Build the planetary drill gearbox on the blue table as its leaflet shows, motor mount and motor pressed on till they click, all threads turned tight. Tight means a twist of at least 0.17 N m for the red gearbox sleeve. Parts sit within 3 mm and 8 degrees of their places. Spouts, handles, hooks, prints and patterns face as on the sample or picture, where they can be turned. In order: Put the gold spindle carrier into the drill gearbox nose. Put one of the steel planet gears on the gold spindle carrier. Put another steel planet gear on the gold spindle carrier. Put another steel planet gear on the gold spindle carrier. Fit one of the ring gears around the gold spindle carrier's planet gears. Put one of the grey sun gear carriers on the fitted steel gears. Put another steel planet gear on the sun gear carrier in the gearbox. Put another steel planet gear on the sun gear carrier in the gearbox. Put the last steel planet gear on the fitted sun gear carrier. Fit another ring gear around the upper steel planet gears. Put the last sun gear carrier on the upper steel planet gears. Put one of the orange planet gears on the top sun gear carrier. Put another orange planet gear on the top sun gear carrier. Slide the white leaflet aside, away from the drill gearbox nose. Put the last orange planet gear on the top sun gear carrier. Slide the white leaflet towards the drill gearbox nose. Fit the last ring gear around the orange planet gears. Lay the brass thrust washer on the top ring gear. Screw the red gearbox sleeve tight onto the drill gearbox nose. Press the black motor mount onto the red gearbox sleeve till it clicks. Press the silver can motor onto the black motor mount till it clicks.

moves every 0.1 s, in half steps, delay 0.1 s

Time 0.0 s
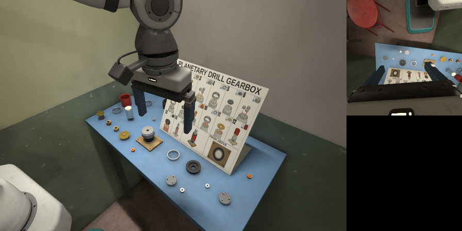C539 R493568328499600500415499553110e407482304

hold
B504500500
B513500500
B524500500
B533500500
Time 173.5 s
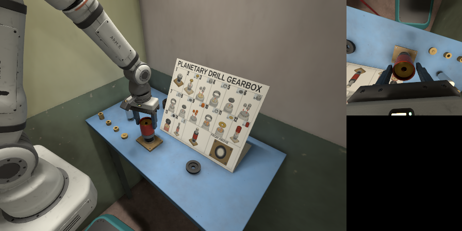C539 R471624388500600500405500531064e431490349

R500500500498388499500
R500500500498388499500
R500500500500388500500
R500500500500386500500
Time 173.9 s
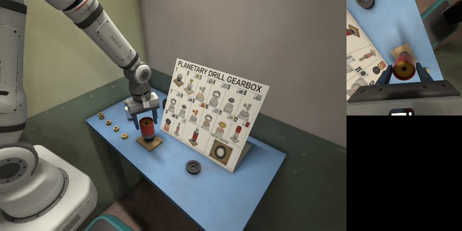C539 R471624388500600500412500452064e431490349

R500498500500386500500
R498498499500388500500
R500500500500388500500
R500500500500390500500
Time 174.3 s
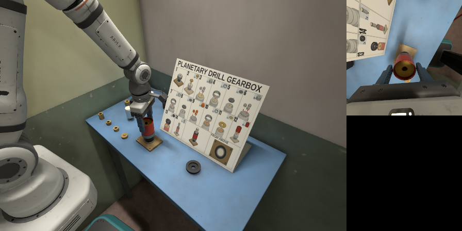C539 R471624388500600500476500403064e431490349

R500500500500404500500
R500500500500426500500
R500500500500456500500
R500500500500482500500
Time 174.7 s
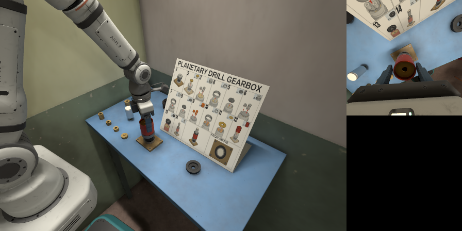C539 R471624388500600500544500410064e431490349

hold
hold
R500500500500502500488
hold
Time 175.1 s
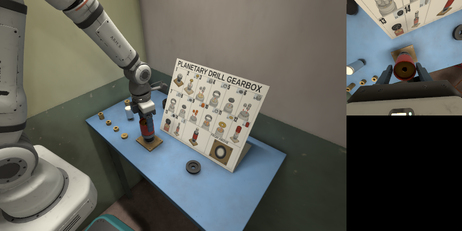C539 R471624388500600500551500414064e431490349

hold
hold
R499498502500508500500
R499498502500532500500
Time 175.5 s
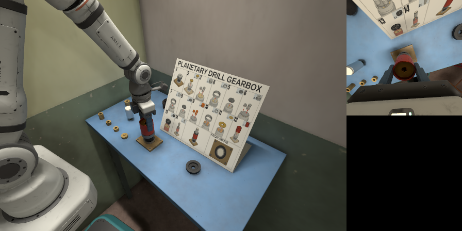C539 R471624387500600500550500414054e431490349

R499498502501560498500
R499498502501588498500
R499500502502606501500
R499500502502612501500
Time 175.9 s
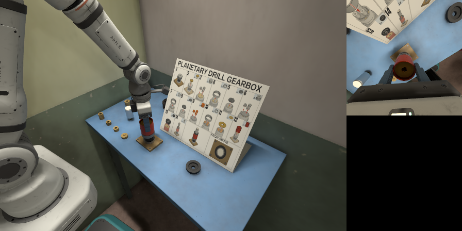C539 R471624387500600500513500401054e431490349

R499500502500614500500
R499500502500614500500
R499500502502614501500
R499500502502612501500
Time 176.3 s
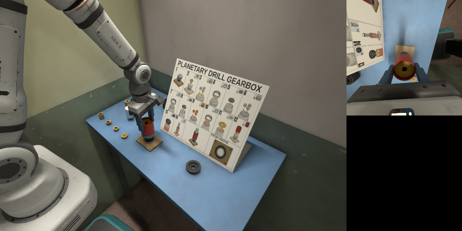C539 R471624387500600500436500423054e431490350

R499500502500612500500
R497500501500612500500
R497500501503614499500
R497500501503614499500
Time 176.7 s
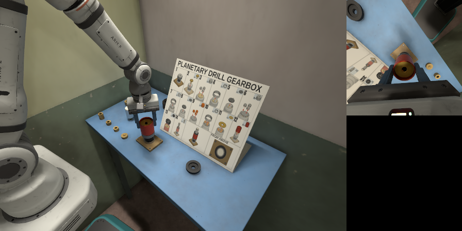C539 R471624388500600499400500494054e431490350

R497500501500602500500
R497498501500574500500
R497498501500550500500
R497498501500538500500
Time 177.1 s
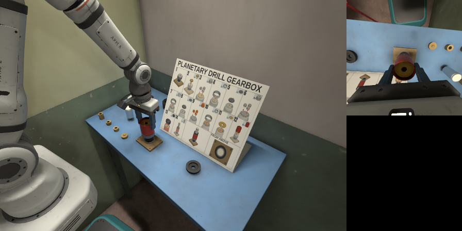C539 R471624388500600500420500560054e431490349

R497498501500536500500
R497498501500538500500
R497498501502548501500
R497498501502576501500
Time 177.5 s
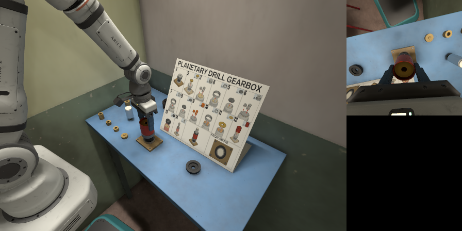C539 R471624388500600500440500580054e431490350

R497500501500602500500
R497500501500612500500
R497500501502612501500
R496500502502612501500
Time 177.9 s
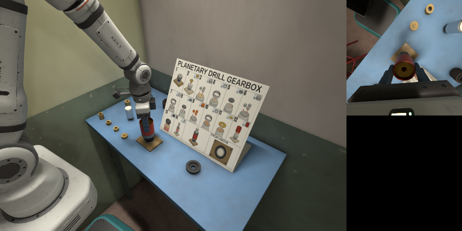C539 R471624387500600500502500600054e431490350

R496500502502614501500
R496500502502614501500
R496500502502612501500
R496500502502612501500
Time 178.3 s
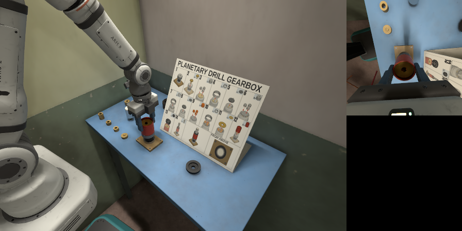C539 R471624387500600500575500566054e431490350

R496500502500614500500
R499500502500614500500
R499500502502604501500
R499498502503586499500
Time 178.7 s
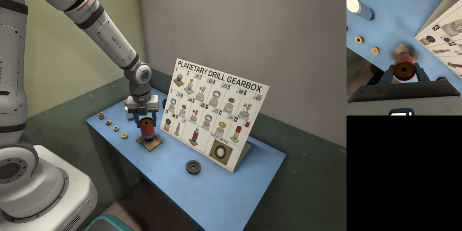C539 R471624387500600499600500501054e431490350

R499498502501560498500
R499498502500530500500
hold
hold
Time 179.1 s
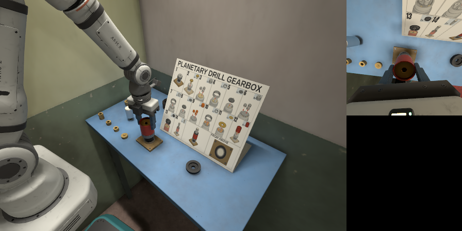C539 R471624387500600500585500448054e431490350

R500500500500500500500
hold
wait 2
R500500500500500500510
hold
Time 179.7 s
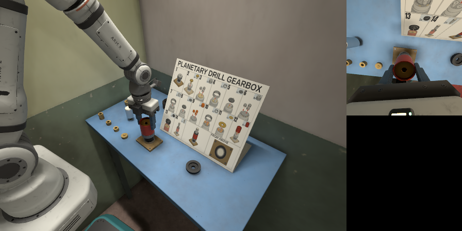C539 R471624387500600500585500447054e431490350

hold
hold
hold
R500498500500484500500
R497498501500458500500
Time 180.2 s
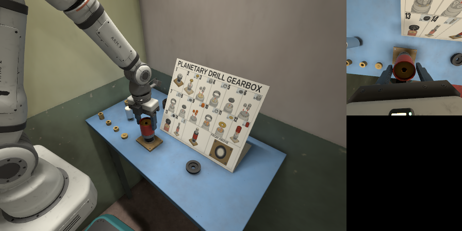C539 R471624387500600500585500447064e431490350

R497500501500430500500
R499500502500406500500
R500500500500392500500
R500500500500388500500
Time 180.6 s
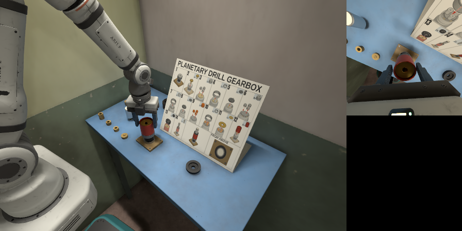C539 R471624388500600500600500491064e431490350

R500500500500388500500
R500500500500388500500
R500498500500388500500
R500498500500388500500
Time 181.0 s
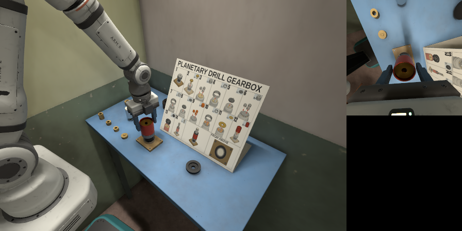C539 R471624388500600500575500567064e431490350

R500500500500388500500
R500500500500388500500
R500500500500388500500
R501500498498388499500
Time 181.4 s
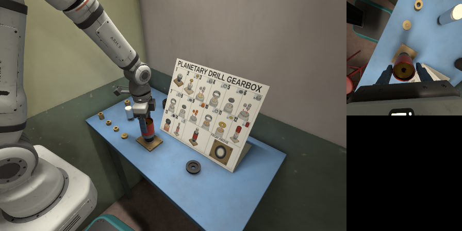C539 R471624388500600500502500600064e431490349

R501500498498388499500
R500500500500388500500
R500500500500388500500
R500500500500386500500
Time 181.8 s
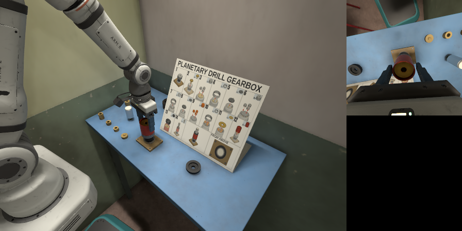C539 R471624388500600500428500570064e431490350

R500500500500386500500
R500498500500388500500
R500498500500388500500
R500500500498388499500
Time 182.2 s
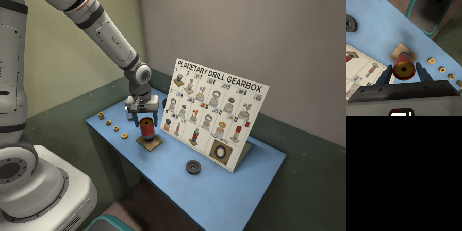C539 R471624388499600500400499495064e431490349

R498500499498388499500
R498500499500388500500
R500500500500388500500
R500500500500388500500
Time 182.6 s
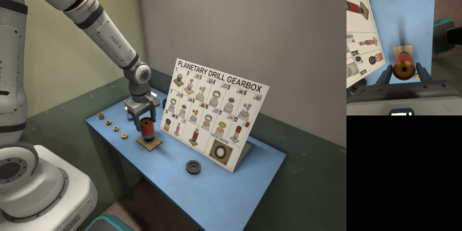C539 R471624388500600500436499423064e431490350

R500500500500388500500
R500498500500388500500
R500498500500400500500
R500500500500420500500
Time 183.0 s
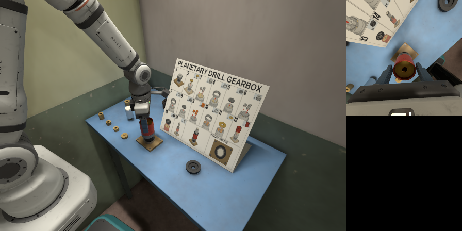C539 R471624388500600500512500401064e431490350

R500500500500450500500
R500500500500478500500
hold
hold
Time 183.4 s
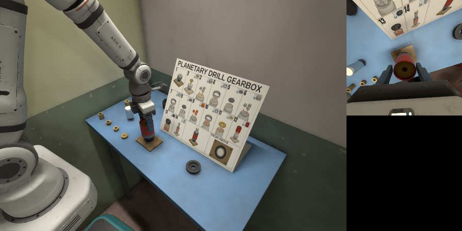C539 R471624388500600500550500414064e431490350

R500500500500500500488
hold
hold
hold
hold
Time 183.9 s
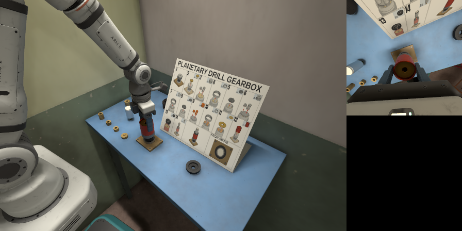C539 R471624388500600500551500414057e431490350

hold
R499500502500506500500
R499500502502528501500
R499500502502554501500
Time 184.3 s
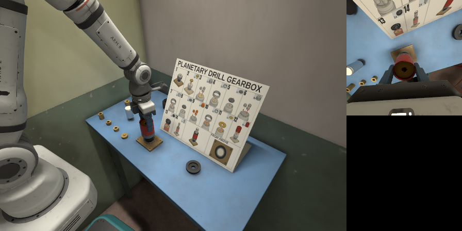C539 R471624387500600499550500413054e431490350

R499500502500584500500
R499500502500604500500
R499500502501612498500
R499500502500612500500
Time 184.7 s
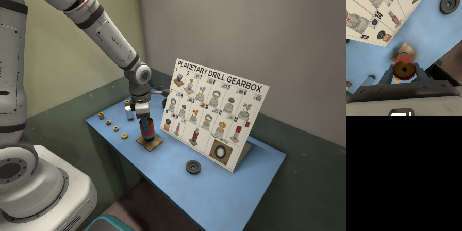C539 R471624387500600500497500400054e431490350

R499500502502612501500
R499500502502606501500
R499500502500580500500
R500500500500554500500
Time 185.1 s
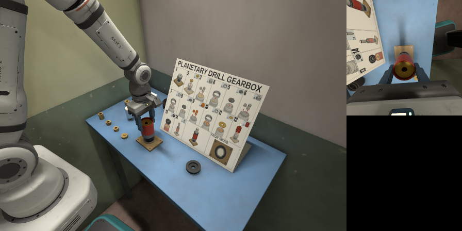C539 R471624388500600500426500433054e431490350

R500500500500540500500
R498500499500538500500
R498500499502538501500
R498500499500538500500
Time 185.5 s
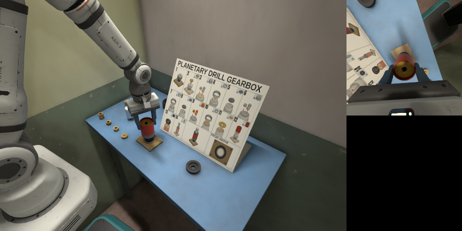C539 R471624388500600500407500462054e431490350

R498500499500536500500
R498500499500536500500
R498500499500538500500
R498500499500538500500
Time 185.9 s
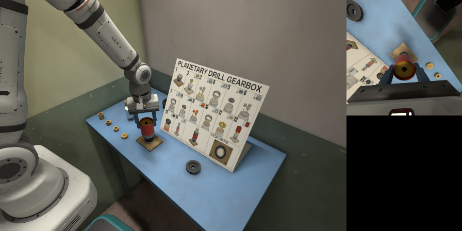C539 R471624388500600500401500488054e431490350

R497500501500536500500
R497500501500544500500
R497500501500570500500
R497500501500590500500
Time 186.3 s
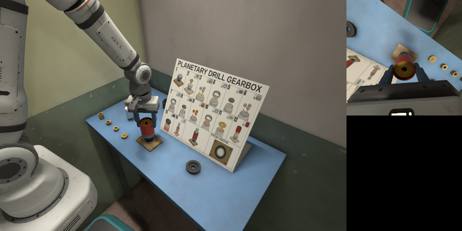C539 R471624388500600500402500518054e431490350

R497500501500576500500
R497500501500552500500
R497500501500540500500
R497500501500538500500
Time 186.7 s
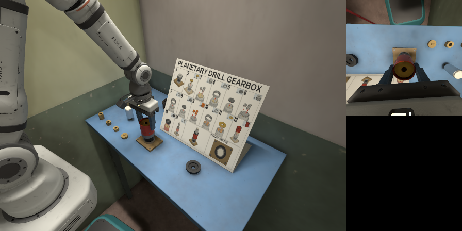C539 R471625388500600500424500565054e431490350

R497500501500538500500
R497500501500544500500
R497500501500570500500
R497500501500596500500
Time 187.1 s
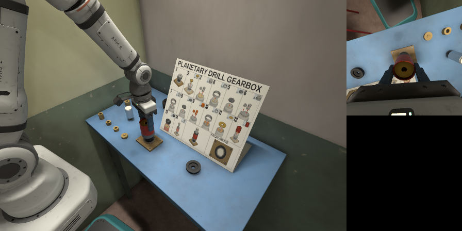C539 R471625388500600500446500584054e431491350

R497500501501610498500
R497500501501614498500
R500500500500500500500
hold
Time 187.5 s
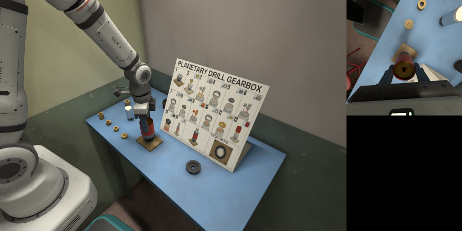C539 R471625387500600500518500598054e431490350

hold
hold
hold
R500500500500502500500
R500500500500514500500
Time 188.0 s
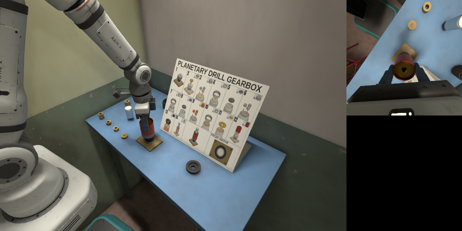C539 R471625387500600500498500600054e431490350

R500500500500532500500
R500500500500550500500
R500500500500564500500
R500500500500570500500
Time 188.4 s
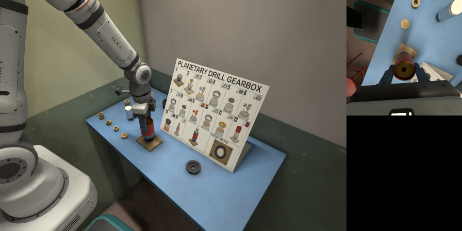C539 R471625387500600500524500597054e431490350

R499500502500570500497
R499500502500566500506
R499500502500558500500
R500500500500546500500
